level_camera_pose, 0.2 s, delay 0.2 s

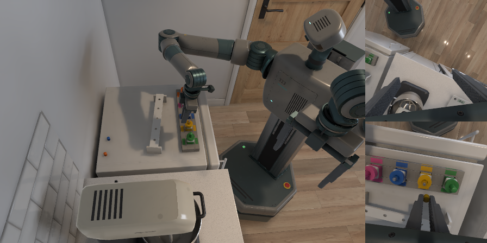R 37 967 757, -15 99 -2, 11 -1 -99, 14. L 324 589 324, 0 100 0, 64 0 -77, 128. Base. Camera 1940, 3 79 61, 100 -3 0
R509742439485599498511499401014 L581647331500600500564500423128 B500500500

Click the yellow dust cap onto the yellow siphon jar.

R516742443486599498509499400007
